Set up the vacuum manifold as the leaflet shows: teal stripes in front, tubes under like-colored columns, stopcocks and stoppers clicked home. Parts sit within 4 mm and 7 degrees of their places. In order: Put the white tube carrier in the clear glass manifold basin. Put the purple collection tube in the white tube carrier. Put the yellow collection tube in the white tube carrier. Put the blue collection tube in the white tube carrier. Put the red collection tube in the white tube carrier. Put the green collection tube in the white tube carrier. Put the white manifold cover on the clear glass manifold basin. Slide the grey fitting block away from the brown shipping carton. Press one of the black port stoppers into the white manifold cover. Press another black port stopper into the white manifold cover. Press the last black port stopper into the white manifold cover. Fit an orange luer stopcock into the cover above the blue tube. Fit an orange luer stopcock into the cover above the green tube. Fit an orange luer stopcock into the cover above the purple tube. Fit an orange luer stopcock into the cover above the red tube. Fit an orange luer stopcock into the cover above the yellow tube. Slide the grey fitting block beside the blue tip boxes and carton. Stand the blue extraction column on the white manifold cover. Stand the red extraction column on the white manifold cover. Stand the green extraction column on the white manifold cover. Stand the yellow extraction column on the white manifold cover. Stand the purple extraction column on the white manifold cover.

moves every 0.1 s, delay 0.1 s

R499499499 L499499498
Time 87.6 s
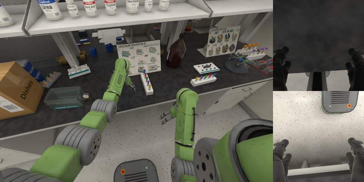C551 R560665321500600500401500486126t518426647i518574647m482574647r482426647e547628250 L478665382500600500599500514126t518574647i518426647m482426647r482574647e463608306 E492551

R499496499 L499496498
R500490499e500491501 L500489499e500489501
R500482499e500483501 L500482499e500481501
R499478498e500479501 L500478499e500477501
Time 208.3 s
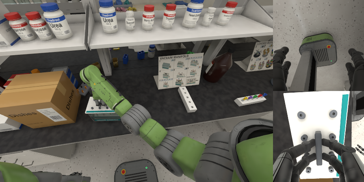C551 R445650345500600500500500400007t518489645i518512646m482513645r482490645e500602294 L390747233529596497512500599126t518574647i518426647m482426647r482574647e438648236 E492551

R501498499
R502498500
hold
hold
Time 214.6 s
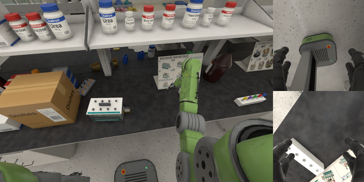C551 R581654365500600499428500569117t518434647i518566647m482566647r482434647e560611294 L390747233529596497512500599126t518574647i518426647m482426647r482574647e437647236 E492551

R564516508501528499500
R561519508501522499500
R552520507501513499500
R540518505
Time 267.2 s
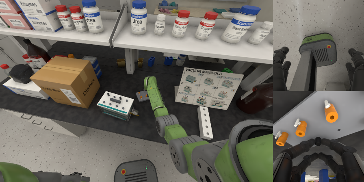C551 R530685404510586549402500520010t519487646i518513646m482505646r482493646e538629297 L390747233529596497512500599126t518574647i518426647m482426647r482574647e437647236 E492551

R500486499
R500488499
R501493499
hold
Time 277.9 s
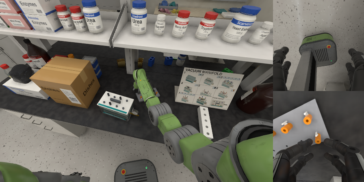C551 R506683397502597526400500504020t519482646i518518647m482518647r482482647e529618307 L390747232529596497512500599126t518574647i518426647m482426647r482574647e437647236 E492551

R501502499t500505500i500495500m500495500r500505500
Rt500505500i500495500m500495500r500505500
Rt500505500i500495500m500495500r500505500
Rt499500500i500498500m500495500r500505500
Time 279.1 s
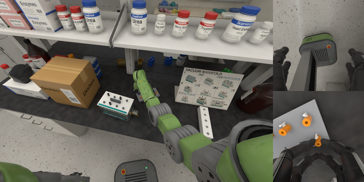C551 R506683397501597526400500504007t519488646i518511646m482505645r482495645e529618307 L390747232529596497512500599126t518574647i518426647m482426647r482574647e438647236 E492551

R501488499
R501485499
R501490499
hold
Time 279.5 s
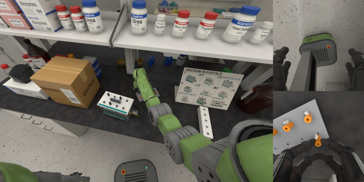C551 R506679397501596526400500504007t519488646i518511646m482505645r482495645e529618307 L390747233529596497512500599126t518574647i518426647m482426647r482574647e437647236 E492551

R501499499
hold
R500497498500501500500
R494487494500502500500
R485476489501504500500
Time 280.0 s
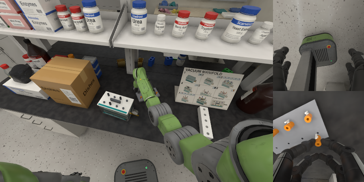C551 R505677396502597526400500506007t519488646i518511646m482505645r482495645e529618307 L390747232529596497512500599126t518574647i518426647m482426647r482574647e437647236 E492551

R474466483501510500500
R467462477500515500500
R461460474500519500500
R459463471500520500500
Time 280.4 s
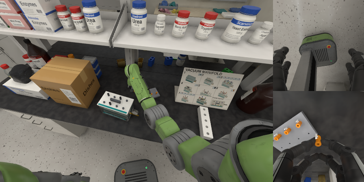C551 R493663388507596527403500524007t519488646i518511646m482505645r482495645e522615303 L390747233529596497512500599126t518574647i518426647m482426647r482574647e437647236 E492551

R457465469500522500500
R456468468499522500500
R456472467499522500500
R456477467500521500500
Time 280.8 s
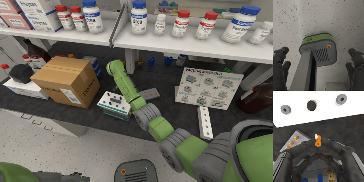C551 R472648374515596523417500556007t519488646i518511646m482505645r482495645e510609301 L390747233529596497512500599126t518574647i518426647m482426647r482574647e438647236 E492551

R463489470500516500500
R471499476499510501500
R485503486
R496501494
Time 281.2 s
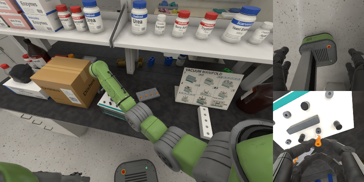C551 R462648366518596521425500566007t519488646i518511646m482505645r482495645e503605299 L390747233529596497512500599126t518574647i518426647m482426647r482574647e438647236 E492551

R502499499500500500500
hold
hold
R501501498500499501500
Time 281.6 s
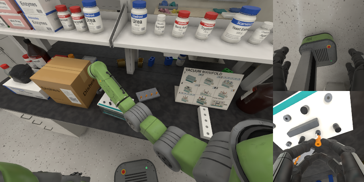C551 R462648366518596521425500566007t519488646i518511646m482505645r482495645e502605298 L390747233529596497512500599126t518574647i518426647m482426647r482574647e438647236 E492551

R501503498
R501504499
R501504499
R502505499
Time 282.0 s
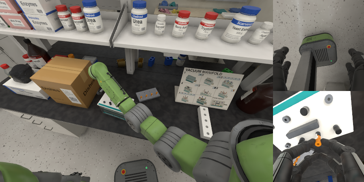C551 R462649366517596521424499565007t519488646i518511646m482505645r482495645e503607298 L390747233529596497512500599126t518574647i518426647m482426647r482574647e438647236 E492551

R502505499
hold
R501500499
hold
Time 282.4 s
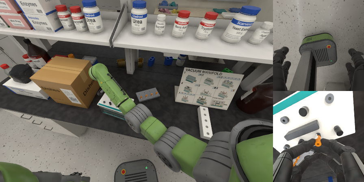C551 R462651366517596521424499565007t519488646i518511646m482505645r482495645e503607298 L390747233529596497512500599126t518574647i518426647m482426647r482574647e438647236 E492551

hold
R502500499t500513495i500479490m500483491r500517491
R502502499t500518491i500472484m500476485r500524485
R502504499t500519491i500471484m500475485r500525485
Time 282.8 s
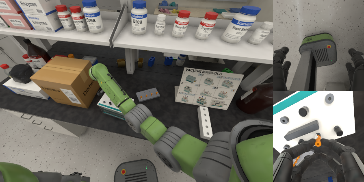C551 R462651366517596521424499565007t519488646i518511646m482505645r482495645e503608298 L390747233529596497512500599126t518574647i518426647m482426647r482574647e438647236 E492551

R502506499t500520490
R502509499
R502511500
R502512500
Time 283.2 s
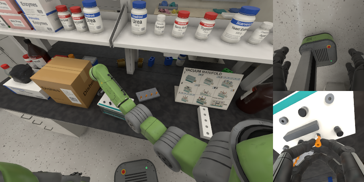C551 R462652367516596521424498565006t519488646i518510646m482505645r482495645e503608299 L390747233529596497512500599126t518574647i518426647m482426647r482574647e437648237 E492551

R502512500
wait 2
R502507499
R502502499
R501498499
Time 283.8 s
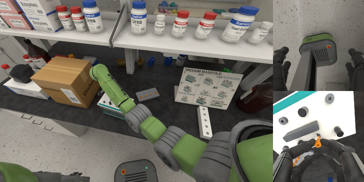C551 R462652367516597521424499565006t518488646i518510646m482505645r482495645e503608299 L390747233529596497512500599126t518574647i518426647m482426647r482574647e437648237 E492551

R501495498
R501495498
hold
hold
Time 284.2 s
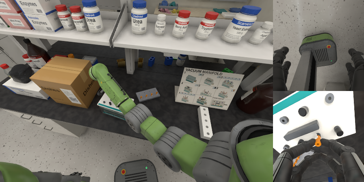C551 R462651366517596520424499565006t519488646i518510646m482505645r482495645e503607298 L390747232529596497512500599126t518574647i518426647m482426647r482574647e438647236 E492551

hold
R502500499
R502501499t500515493i500478489m500481489r500519489
R501501499t500505498i500492497m500493497r500507497
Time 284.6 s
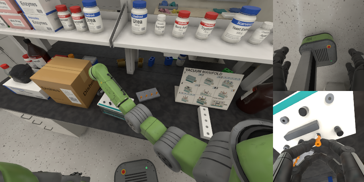C551 R462651366517596521424499565006t519488646i518511646m482505645r482495645e503608298 L390747233529596497512500599126t518574647i518426647m482426647r482574647e438647236 E492551

Rt500499500i500501500m500501500r500499500
Rt500499500m500501500r500499500
Rt500499500i500502500m500501500r500499500
Rt500498500i500502500m500502500r500498500
Rt500495500i500505500m500507500r500493500
Rt500493500i500506500m500510501r500490501
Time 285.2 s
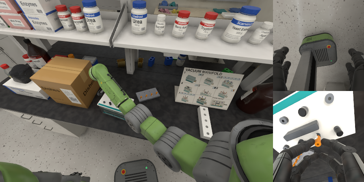C551 R462651366517596521424499565013t519485647i518514646m482508646r482492646e503608298 L390747233529596497512500599126t518574647i518426647m482426647r482574647e438647236 E492551

Rt500496500m500509501r500491501
Rt500499500m500506501r500494501
R502499499t500501500
R502497499m500502500r500498500
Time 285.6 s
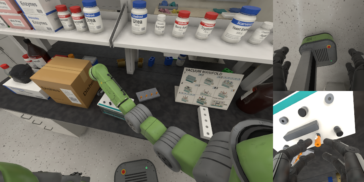C551 R462651366517596521424499565023t519480647i518519646m482518647r482482647e503608298 L390747233529596497512500599126t518574647i518426647m482426647r482574647e438647236 E492551

R502495499
R501490499e499491500 Le499501500
R501485499
R501482499
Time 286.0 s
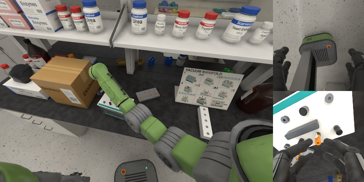C551 R462648366517596521424499565023t519480647i518519646m482519647r482481647e503605298 L390747233529596497512500599126t518574647i518426647m482426647r482574647e438648236 E492551

R502483499
R502489499
hold
R501499499
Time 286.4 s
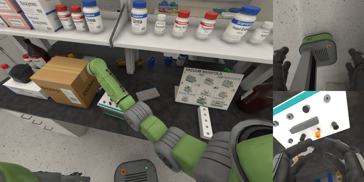C551 R462643366517596521424499565023t519480647i518519646m482519647r482481647e503602298 L390747233529596497512500599126t518574647i518426647m482426647r482574647e438648236 E492551

hold
R503500499500499500500t500499500i500501500m500501500r500499500
R514503503499495501500
R528507508497490502500
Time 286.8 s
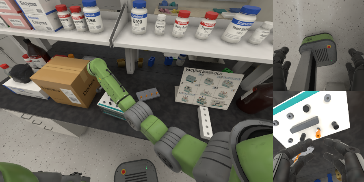C551 R464644367516597521422499563024t519480647i518520647m482520647r482480647e504604298 L390747233529596497512500599126t518574647i518426647m482426647r482574647e438647236 E492551

R540514514495485503500
R547520519493481504500
R550526521492478504500
R550528521492478504500
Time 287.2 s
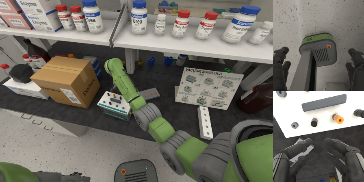C551 R481652374506599514409500541025t519479647i518520647m482520647r482480647e516610301 L390747233529596497512500599126t518574647i518426647m482426647r482574647e438648236 E492551

R549530521492479503500
R547532520492480502500
R545533519493481501500
R542534516494484501500
